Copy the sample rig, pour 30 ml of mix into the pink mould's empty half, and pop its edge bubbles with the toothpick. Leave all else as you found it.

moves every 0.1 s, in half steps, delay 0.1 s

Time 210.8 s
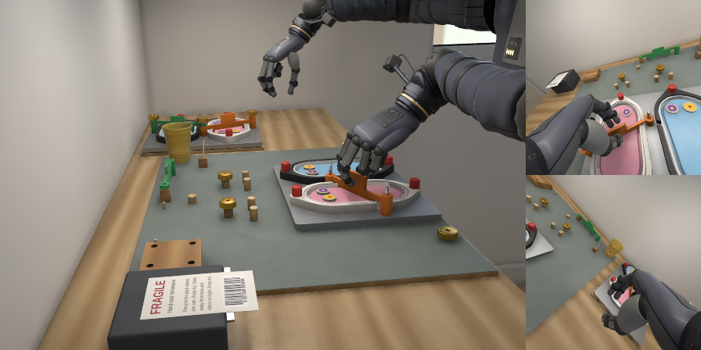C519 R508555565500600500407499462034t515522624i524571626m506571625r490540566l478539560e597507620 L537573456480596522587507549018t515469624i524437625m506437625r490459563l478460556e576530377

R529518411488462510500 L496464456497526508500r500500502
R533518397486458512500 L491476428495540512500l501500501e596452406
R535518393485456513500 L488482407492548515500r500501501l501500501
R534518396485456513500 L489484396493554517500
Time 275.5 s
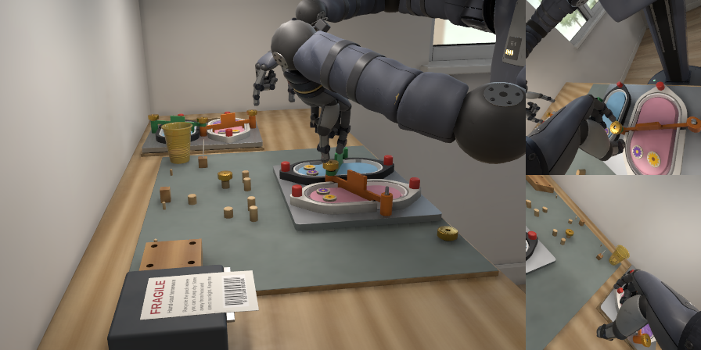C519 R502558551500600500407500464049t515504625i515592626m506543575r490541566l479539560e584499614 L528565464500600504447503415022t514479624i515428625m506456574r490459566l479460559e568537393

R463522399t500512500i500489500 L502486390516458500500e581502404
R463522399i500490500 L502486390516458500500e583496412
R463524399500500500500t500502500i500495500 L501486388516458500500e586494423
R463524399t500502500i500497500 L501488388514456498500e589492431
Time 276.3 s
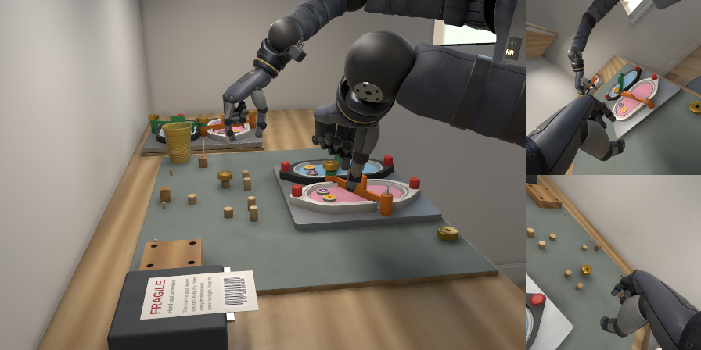C519 R486568507500600500407500464027t515517625i515574625m506543574r490541566l479539560e551498581 L528559417491597524508525403022t514479624i515428625m506456574r490459566l479460559e604535359

R467522410t500501500i500502500r500499500l501500500 L502488390516458500500
R471518424m500500501e475516422 L504486391514458498500
R482512452r500500501e484508445 L503488402513462500500
R492504478 L502490419510468499500
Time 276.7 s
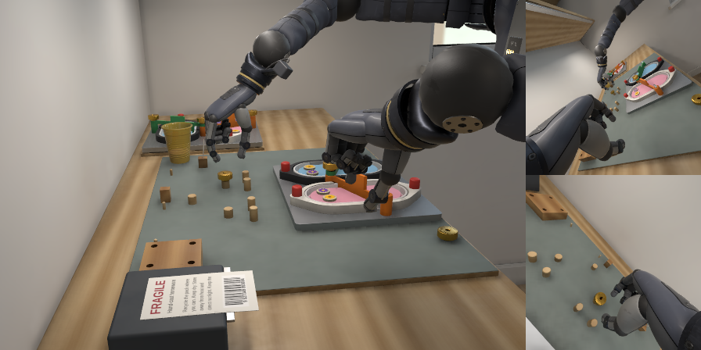C519 R478573488501600500407501464023t515521624i516573625m506544574r490540566l479539559e543502562 L528556393483593531537536414022t514479624i515428625m506456574r490459566l479460559e620530352

R496500495t500499500 L502492451506478500500
L502494477503490500500
hold
L499502498
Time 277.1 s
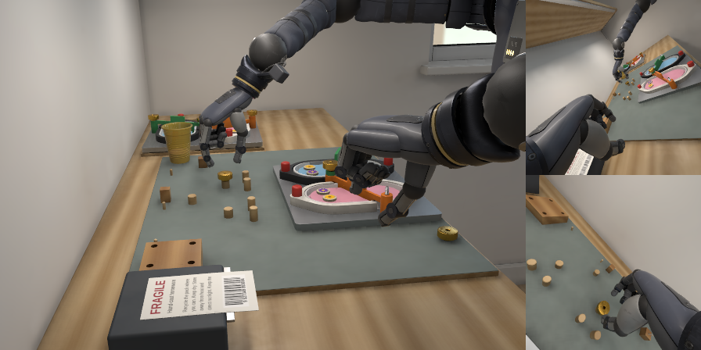C519 R477573485500600500407500464024t515519624i515574625m506544575r490540566l479539559e543503559 L528554381477592533551540424022t514479624i515428625m506456574r490459566l479460559e627526350

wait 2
R501500502
hold
R500502500 L500500500500498500500
R500516500
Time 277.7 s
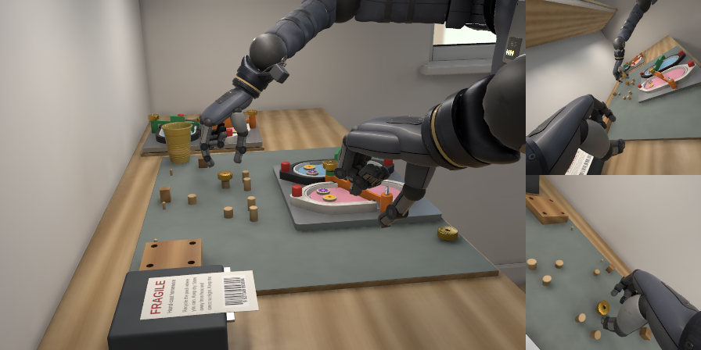C519 R477574485500600500407500464024t515519624i515574625m506544575r490540566l479539559e543503559 L528554381477592533551540424022t514479624i515428625m506456574r490459566l479460559e627526350

R500530500
R501536502
R501530502
R500518500
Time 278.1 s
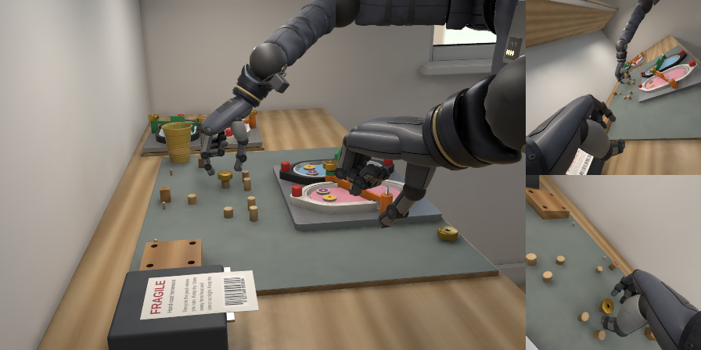C519 R477579485500600500407500464024t515519624i515574625m506544575r490540566l479539559e542506558 L528554381477592533552540424022t514479624i515428625m506456574r490459566l479460559e627526350

hold
hold
Rt500504500i500497500
Rt500505500i500496500
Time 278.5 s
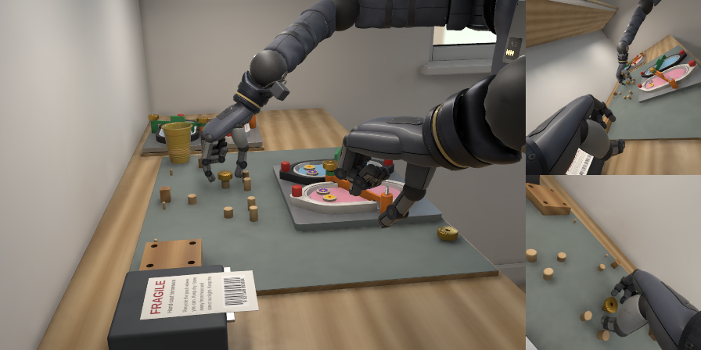C519 R477581485500600500407500463024t515519624i515574625m506544575r490540566l479539559e542507558 L528554381477592533552540424022t514479624i515428625m506456574r490459566l479460559e627526350

Ri500496500
Rt500504500i500496500
Rt500504500i500496500
Ri500496500
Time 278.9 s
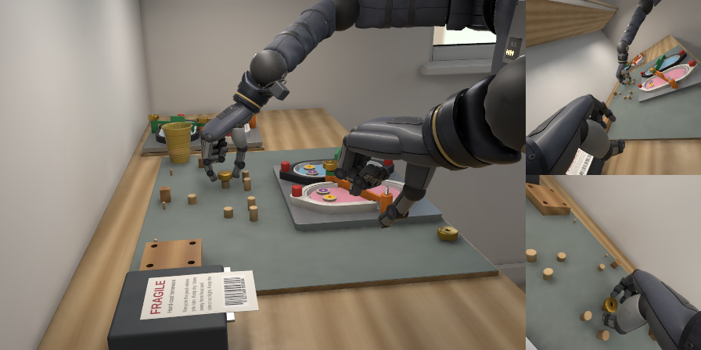C519 R477581485500600500407500464016t515525624i516569625m506544575r490540566l479539559e542507558 L528554381477592533552540424022t514479624i515428625m506456574r490459566l479460559e627526350

Rt500504500i500496500
Rt500499500i500495500
Rt500502499i500497499m500500499r500500499
Rt500507498i500494498m500500497r500500498l500500498
Rt501513497i501491497r500500497
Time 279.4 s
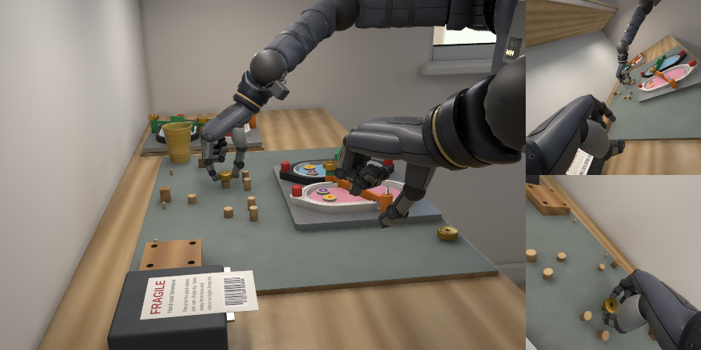C519 R477581485500600500407500464014t515526624i516565625m506544574r490540566l479539559e542507558 L528554381477592533552540424022t514479624i515428625m506456574r490459566l479460559e627526350

Rm500500497r500500497l500500497
Ri501490497m500500497r500500497
Rm500500497r500500497l501500497
Rm500500497r500500497
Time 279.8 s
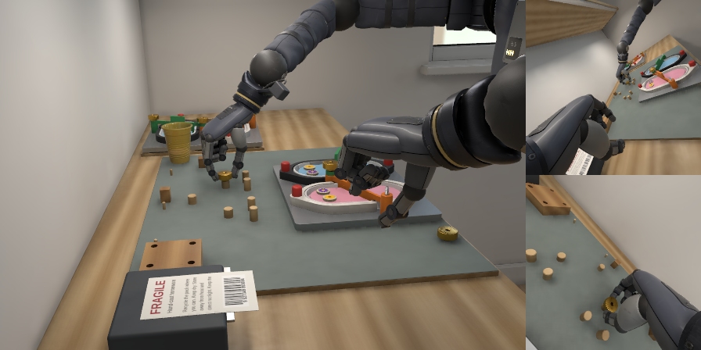C519 R477581485500600500407500464012t515528624i515565625m506544570r491540562l479539556e542507558 L528554381477592533552540424022t514479624i515428625m506456574r490459566l479460559e627526350

Rm500500497r500500497l500501498
Rm500500497r499500497l500500498
R500494500
R500470500m500500497r500501498l500501498
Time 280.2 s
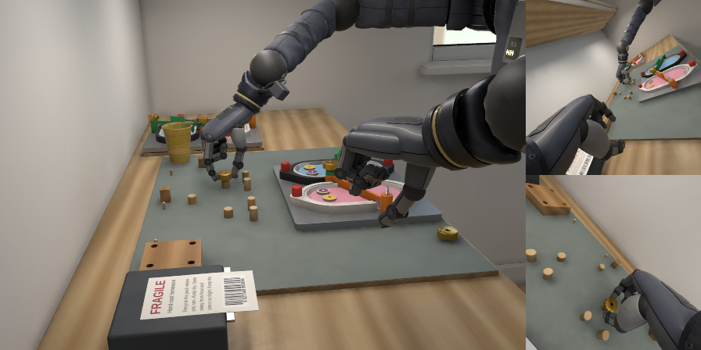C519 R477581485500600500407500464012t515528624i515565625m506544566r490540559l479540553e542507558 L528554381477592533552540424022t514479624i515428625m506456574r490459566l479460559e627526350

R501444502e501462504
R508432503500496500500e505458515
R518438506500490500500t500511497m500501498r499501499l500501499
R530458511500474500500
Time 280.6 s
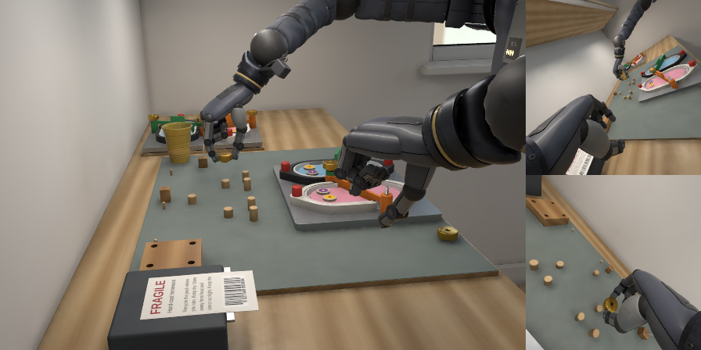C519 R478570485500600500408500462012t515528624i515565625m506544564r491541557l479541552e543501560 L528554381477592533551540424022t514479624i515428625m506456574r490459566l479460559e627526350

R540480516502456499500
R554492522502442499500r500502499
R568498526499434498500
R575498528499428498500e525514563
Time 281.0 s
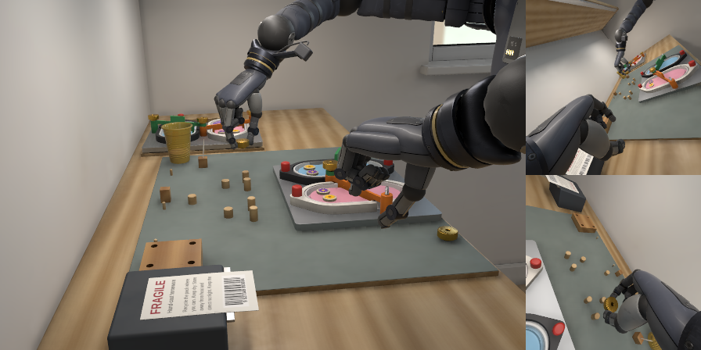C519 R488566489500600501426501433012t515528624i515565625m506545562r490542556l478541551e546499570 L528554381477592533552540424022t514479624i515428625m506456574r490459566l479460559e627526350

R575498528499426498500 L501498502
R575498528499426498500
R576500530499426498500
R575498528499426498500
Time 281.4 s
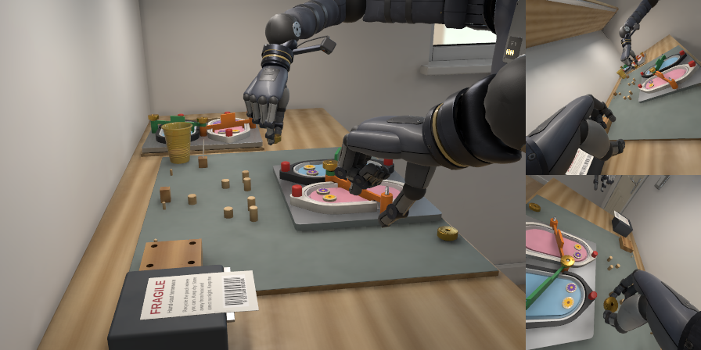C519 R504565495499600500471500404012t515528624i515565625m506545562r490543556l478541551e552504583 L528554381477592533551540424022t514479624i515428625m506456574r490459566l479460559e627525350

R576498527502428499500e514518522
R577500528502428499500e509512513
R577498528500426497500e505514506
R575498528500426497500e501510502
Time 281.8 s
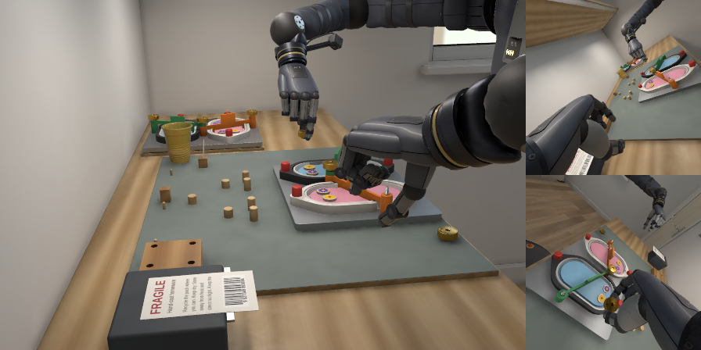C519 R520565501499600500525500403012t515528624i515565625m506545562r490543556l478541551e555509588 L528554381477592533551540424022t514479624i515428625m506456574r490459566l479460559e627526350

R573500529502428499500e500506500
R569502528502434499500e499504498
R558498521502442499500
R539500514503462497500
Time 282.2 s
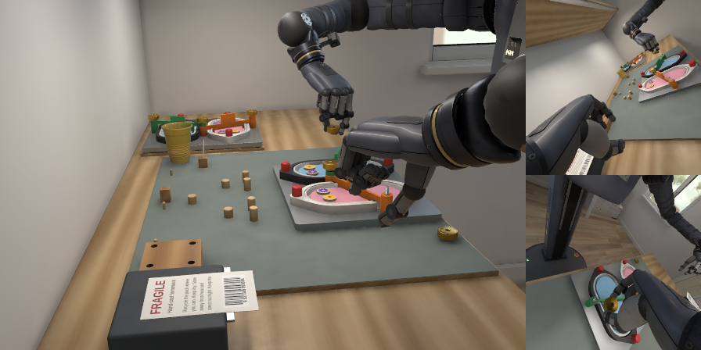C519 R535564506499600499569500427012t515528624i515565625m506545562r490543556l478541551e556510589 L528554381477592533552540424022t514479624i515428625m506456574r490459566l479460559e627526350

R519500507502482499500
R507500502502494499500
hold
hold
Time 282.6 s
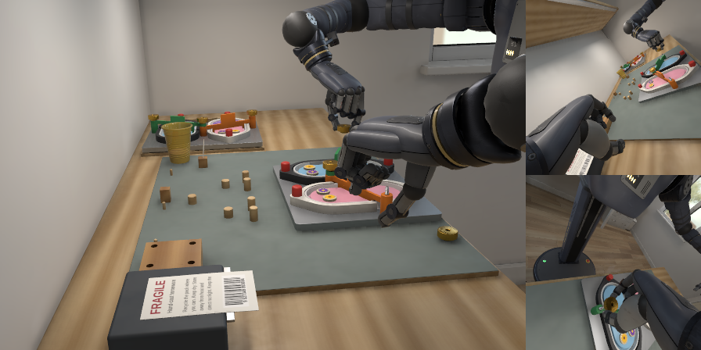C519 R539564508500600500578500437012t515528624i515565625m506545562r490543556l478541551e555510588 L528554381477592533552540424022t514479624i515428625m506456574r490459566l479460559e627526350

hold
hold
R498510501503500497500
R498518501505500496500
R501522502505500496500
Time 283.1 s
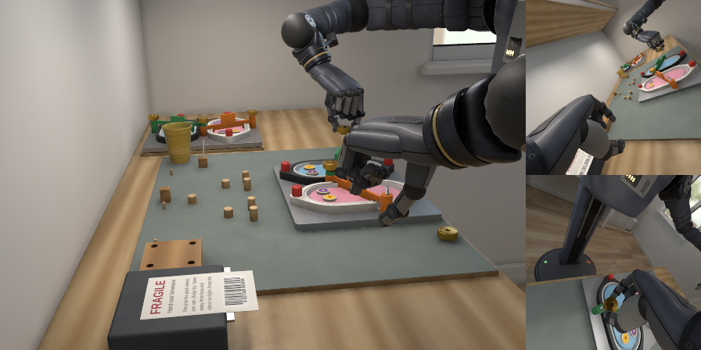C519 R539566508501600502578500437012t515528624i515565625m506545562r490543556l478541551e555511588 L528554381477592533552540424022t514479624i515428625m506456574r490459566l479460559e627526350

R501518502505500496500
R500510500
R500504500
hold
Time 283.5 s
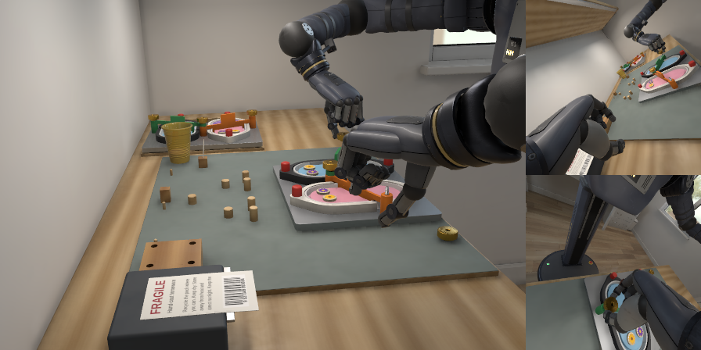C519 R539569508503600504578500437012t515528624i515565625m506545562r490543556l478541551e554512586 L528554381477592533552540424022t514479624i515428625m506456574r490459566l479460559e627526350

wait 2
R500502500
R500506500
R500508500
R500506500
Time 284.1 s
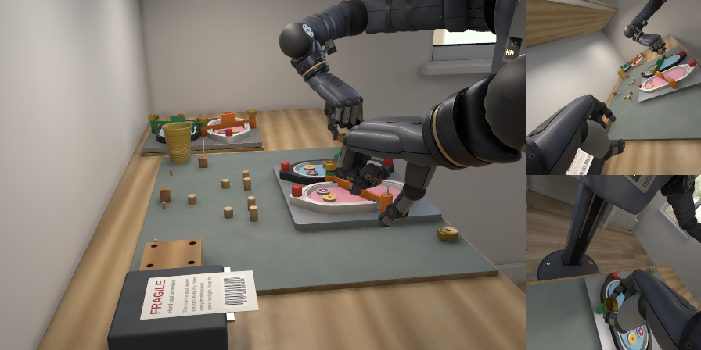C519 R539570508503600504578500437012t515528624i515565625m506545562r490543556l478541551e554513586 L528554381477592533552540424022t514479624i515428625m506456574r490459566l479460559e627526350

R500506500
R500508500
R501508502
R501506502
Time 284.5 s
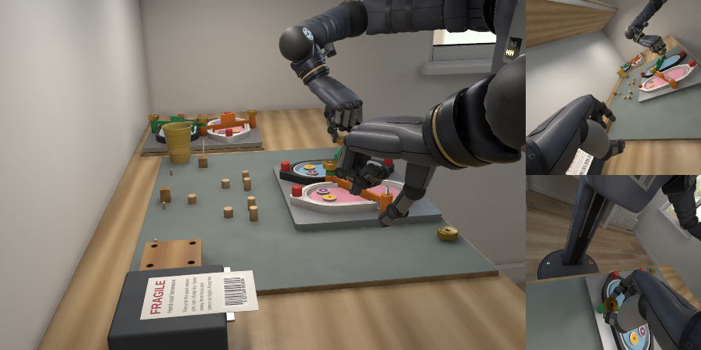C519 R539571508503600504578500437012t515528624i515565625m506545562r490543556l478541551e554514586 L528554381477592533552540424022t514479624i515428625m506456574r490459566l479460559e627526350

hold
R500502500
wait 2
L516508515494508500500t501501500i500498500
L534516534490518498500
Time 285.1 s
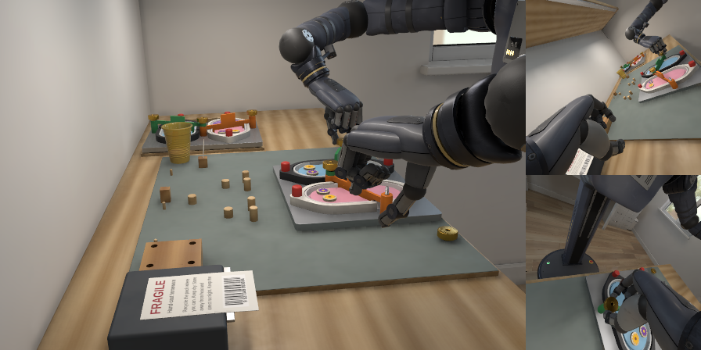C519 R539572508503600504578500437012t515528624i515565625m506545562r490543556l478541551e554514586 L528554381477592533551540424022t514479624i515428625m506456574r490459566l479460559e627526350

L549524553485526497500
L556532565480532496500t500501500e510486496
L560538572479534494500e502492499
L560538572482536494500e500500500
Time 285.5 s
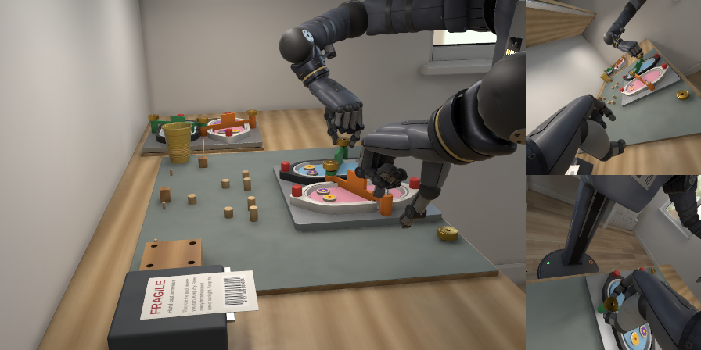C519 R539572508503600504578500437012t515528624i515565625m506545562r490543556l478541551e554514586 L538560391484595526537530412024t515480624i515426625m506456574r490459566l479460559e630523349

L561538574482536494500
L561538574482536494500
L561538574481534493500
L561538571482534494500
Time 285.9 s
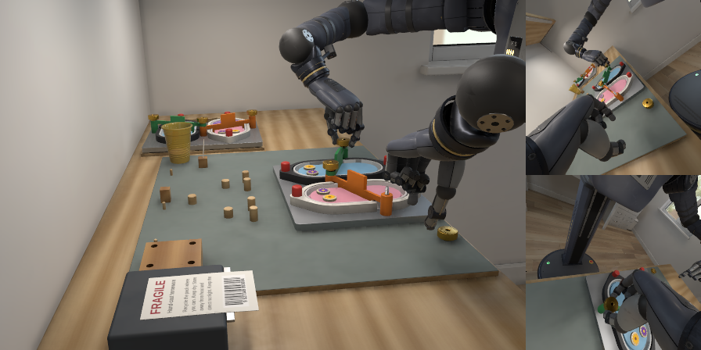C519 R539572508503600504578500437012t515528624i515565625m506545562r490543556l478541551e554514586 L552568406493599515513516402025t515481624i515426625m506456574r490459566l479460559e629524349

L559536568482534494500
L551532562483530496500
L534520542489520496500
L520510523496510498500
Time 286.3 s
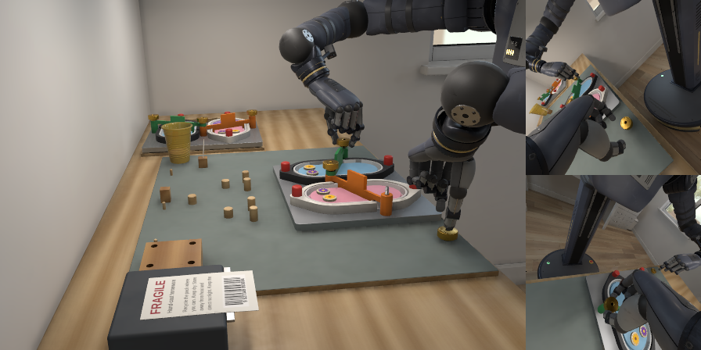C519 R539572508503600504578500437012t515528624i515565625m506545562r490543556l478541551e554514586 L564576420499600502489502401025t515481624i515426625m506456574r490459566l479460559e623531352

L508504509497504500500
hold
hold
hold
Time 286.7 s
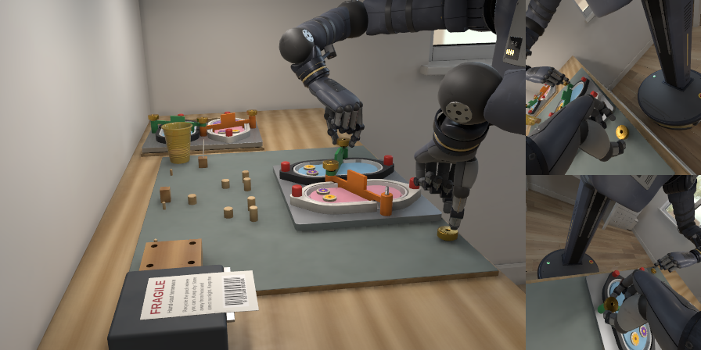C519 R539572508503600504578500437012t515528624i515565625m506545562r490543556l478541551e554514586 L567577423499600499485499401025t515481624i515426625m506456574r490459566l479460559e622533352

hold
L500516500
L502532499
L500536500
L500530500
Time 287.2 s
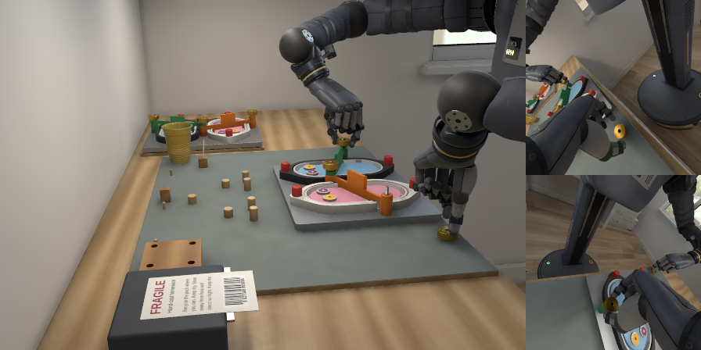C519 R539572508503600504578500437012t515528624i515565625m506545562r490543556l478541551e554514586 L567581423500600499485499401025t515481624i515426625m506456574r490459566l479460559e622534353

L498518501502500499500
hold
hold
Lt500495500i500503500
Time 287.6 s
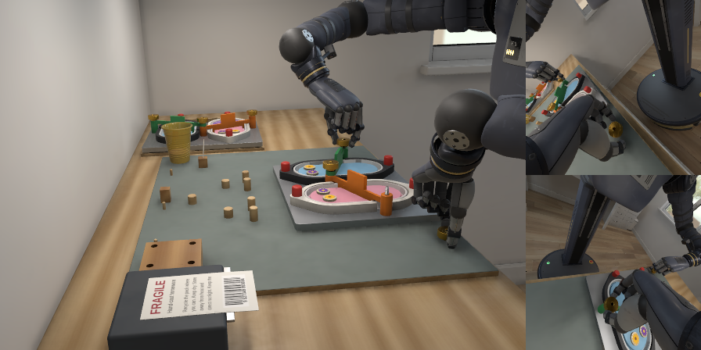C519 R539572508503600504578500437012t515528624i515565625m506545562r490543556l478541551e554514586 L567585423500600500485500401025t515481624i515426625m506456574r490459566l479460559e622536353

Li500504500
Lt500495500
Lt500496500i500504500
Lt500496500i500504500
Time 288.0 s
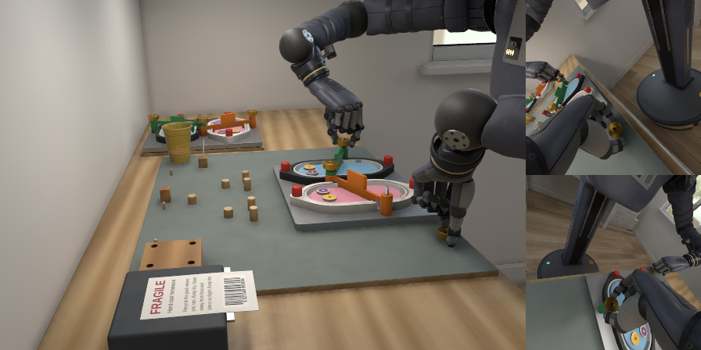C519 R539572508503600504578500437012t515528624i515565625m506545562r490543556l478541551e554514586 L567585423500600500485500401019t515476624i516429625m506456574r490459566l479460559e622536353

Lt500496500
Lt500496500i500504500
Lt500495500i500504500
Lt500498499i500502499
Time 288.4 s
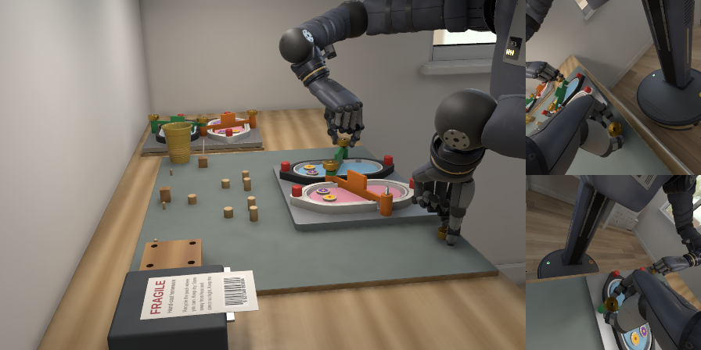C519 R539572508503600504578500437012t515528624i515565625m506545562r490543556l478541551e554514586 L567585423500600500485500401013t515472625i516432625m506456574r490459566l479460559e622536353

Lt500495498i500506498m500500499r500500499l500500499
Lt501490497i501510497m500500497r500500497l500500497
Lt501489497i501510498
Lm500500497r500500497l501500497
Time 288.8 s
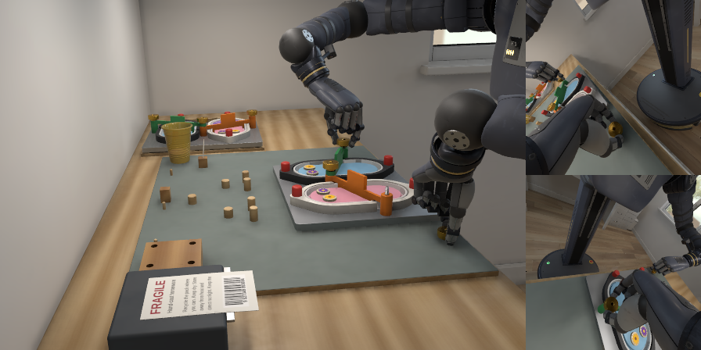C519 R539572508503600504578500437012t515528624i515565625m506545562r490543556l478541551e554514586 L567585423500600500485500401012t515471624i515433625m506456573r490460565l479460558e622536353

Li501510498m500500497r500500497
Lm500500497l501499498
Lm500500497r500500497l500500498
hold
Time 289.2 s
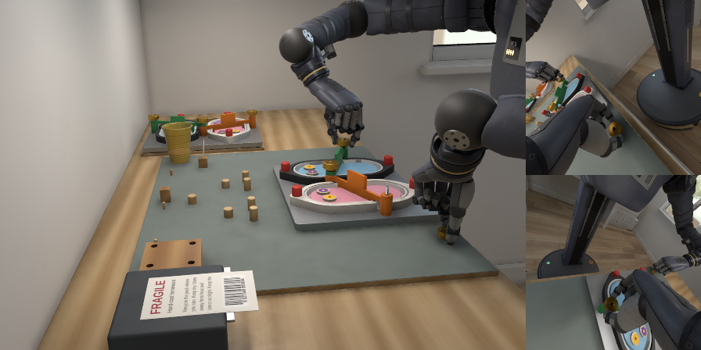C519 R539572508503600504578500437012t515528624i515565625m506545562r490543556l478541551e554514586 L567585423500600500485500401011t515471624i515433625m506456569r490460561l479460555e622536353

L500496500m500500497r500499497l500500498
L502472499
L502444499m500500497r500499498l500499498
L498426501
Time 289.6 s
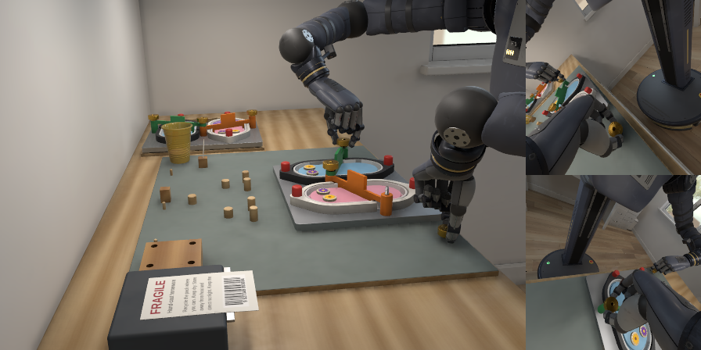C519 R539572508503600504578500437012t515528624i515565625m506545562r490543556l478541551e554514586 L567583423500600500485500401011t515471624i515433625m506456565r490459558l479460553e622535353

L497424503500498500500
L492444507500486500500m500499499r499499499l500499499
L488468510500472500500
L486484512500462500500
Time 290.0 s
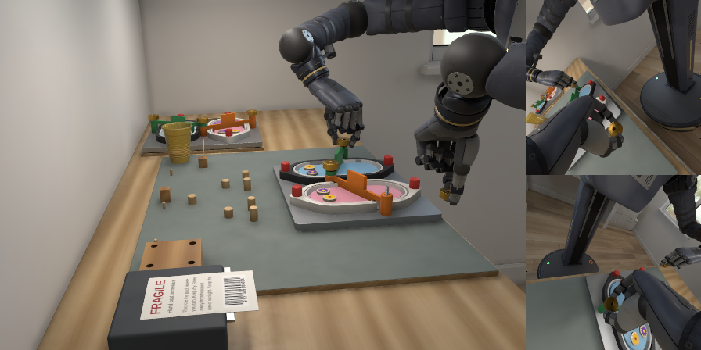C519 R539572508503600504578500437012t515528624i515565625m506545562r490543556l478541551e554514586 L566568424500600500489500401011t515471624i515433625m506456563r490459557l478459551e621531352

L487490509500456500500
L488494510500454500500
L485496513500452500500
L482498516500446500500
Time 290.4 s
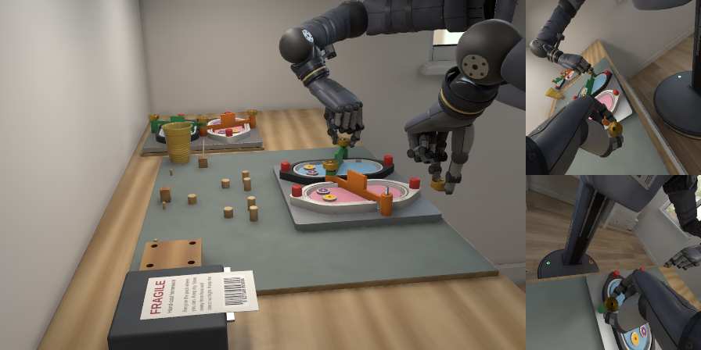C519 R539572508503600504578500437012t515528624i515565625m506545562r490543556l478541551e554514586 L564566426500600499520499402012t515471624i515433625m506455563r490458556l478458551e624528351

L479498518500438500500
Rt499510498 L477498520501434502500
L476498521501432502500
L477498522500432500500
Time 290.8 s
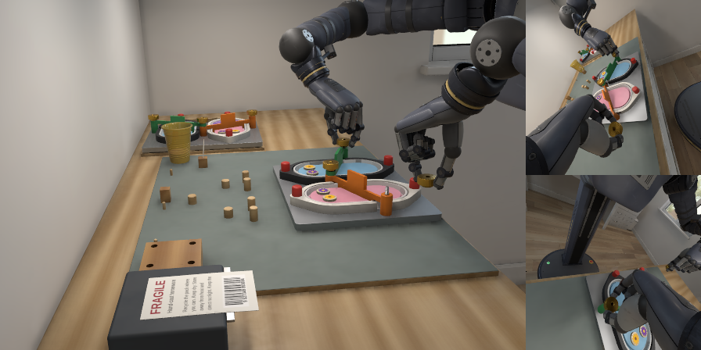C519 R539572508503600504578500437012t515528624i515565625m506545562r490543556l478541551e554514586 L559565430500600499560499420012t515471624i515433625m506455563r490458556l478458551e624528351

L474498522500430500500
L473496521498430501500
L474496519498430501500
L476498521500430500500
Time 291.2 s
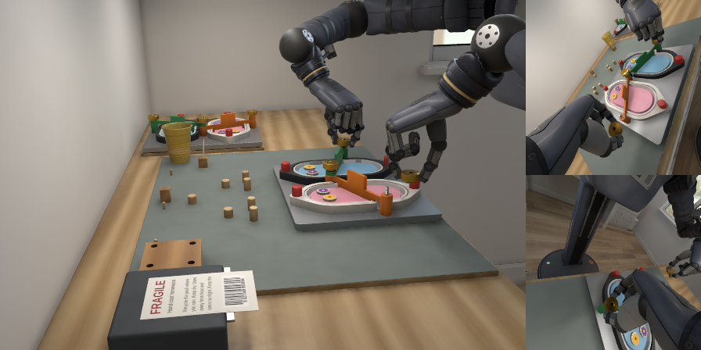C519 R539572508503600504578500437012t514528624i515565625m506545562r490543556l478541551e554514586 L554565434500600500591500459012t515471624i515433625m506455563r490458556l478458551e614538356

L476498521500432500500
L477498520498438501500e420538569
L482500516498448501500e431514557
L489500509499466498500e451498532
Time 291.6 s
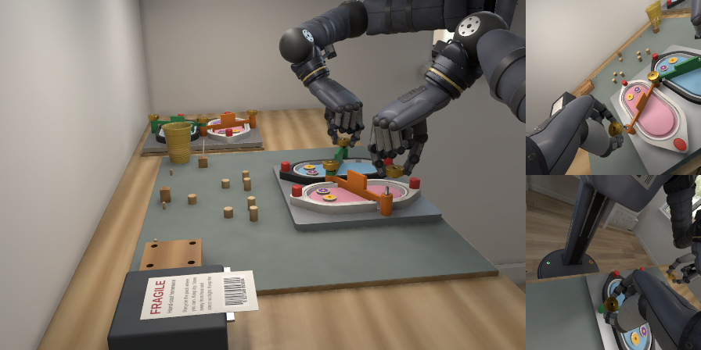C519 R539572508503600504578500437012t514528624i515565625m506545562r490543556l478541551e554514586 L549564439500600500600500508012t515471624i515433625m506455563r490458556l478458551e597549370

L494500502499482498500e474490512
hold
hold
hold
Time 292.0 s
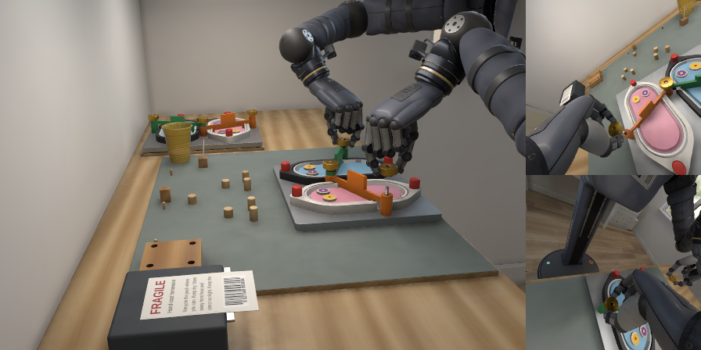C519 R539572508503600504578500437012t514528624i515565625m506545562r490543556l478541551e554514586 L547564440500600500597500525012t515471624i515433625m506455563r490458556l478458551e590548374

hold
hold
L501508502503500500500
Rt501511497i502490498 L503518500504500502500t500490498r500499499
L503522500505500503500
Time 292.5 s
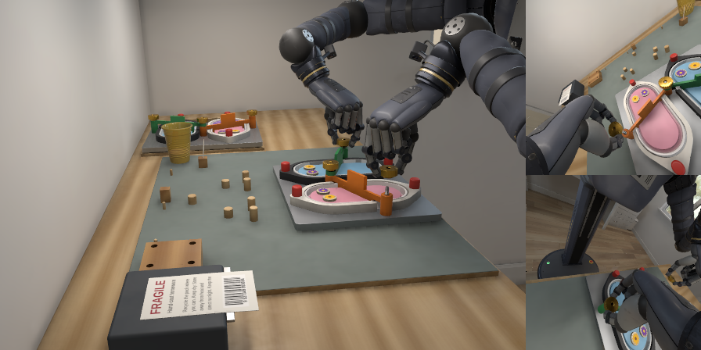C519 R539572508503600504578500437012t514528624i515565625m506545562r490543556l478541551e554514586 L547566440500600501597500524012t515471624i515433625m506455563r490458556l478458551e591548374

L501518502507500502500
L501510502
L500504500
hold
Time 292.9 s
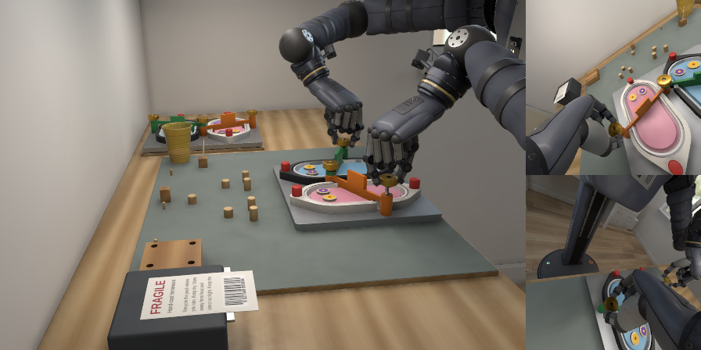C519 R539572508503600504578500437012t515528624i516565625m506545562r490543556l478541551e554514586 L548569440498600504597501525012t514471624i515433625m506455563r490457556l478458551e595550372

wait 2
L500502500
L500506500
L500508500
L500508500
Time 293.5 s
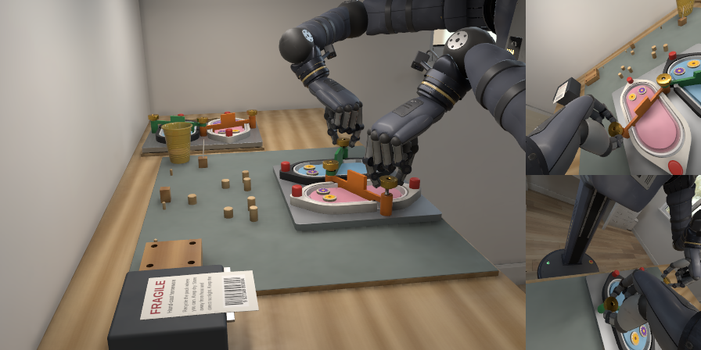C519 R539572508503600504578500437012t515528624i516565625m506545562r490543556l478541551e554514586 L547570440498600504597501524012t514471624i515433625m506455563r490457556l478458551e595550372

L500508500
L500508500
L500508500
L500506500
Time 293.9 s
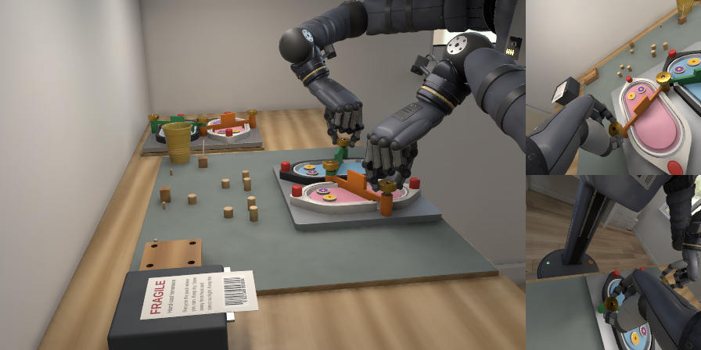C519 R539572508503600504578500437012t515529624i516565625m506545562r490543556l478541551e554514586 L547572441498600504597501524011t515470624i515433625m506455563r490457556l478458551e596551372

hold
hold
R502500499495500504500t501511497i502489497 L499502498496500498500t501490497i502512497
R502498499492502507500i502488497 L499500498492504497500t501489497
R502498499494522505500t500512497i501489497 L499500498492524497500
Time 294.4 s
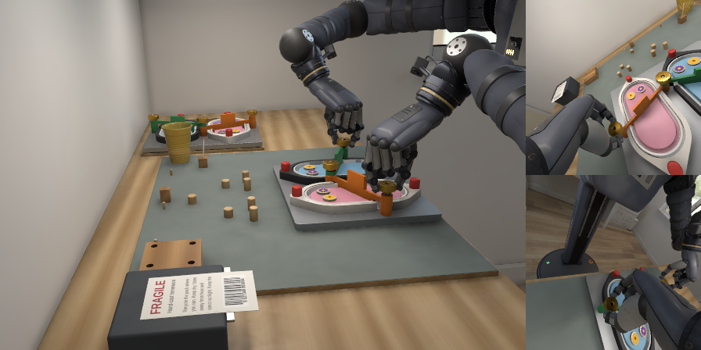C519 R539572508502600503578500437012t515528624i516565625m506545562r490543556l478541551e554514587 L547572441499600503597501524011t515471624i515433625m506455563r490457556l478458551e596551372

R502498499497548503500e527496537 L499500498496548498500i501511497
R500498500498578501500t501512497 L499500498500576500500
R499500498500598500500e552480563 L499500498500598500500
R499500498500596500500 L499500498501598502500
